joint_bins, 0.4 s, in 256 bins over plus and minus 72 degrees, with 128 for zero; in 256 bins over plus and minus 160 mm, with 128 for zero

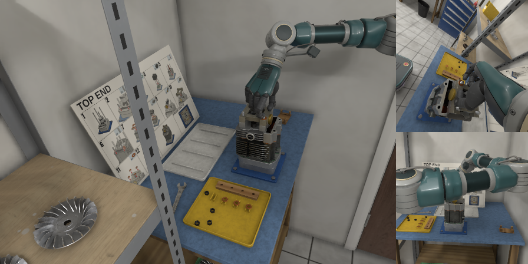R joints 109 73 -103 101 128 -70 -56, 472 -248 1008, 0 5 -100, 20 98 4, 16, tips 17 25 106, 17 69 108, 6 44 74, -9 40 66, -22 39 60. Torso joints 644. Base. Camera 308 440 1443, 41 -72 -57, -90 -43 -10

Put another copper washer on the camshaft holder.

129 127 129 127 129 126 129 44 128 128 128 128 128 128 128 128 128 128 128 128 128 128 128 128 128 128 128
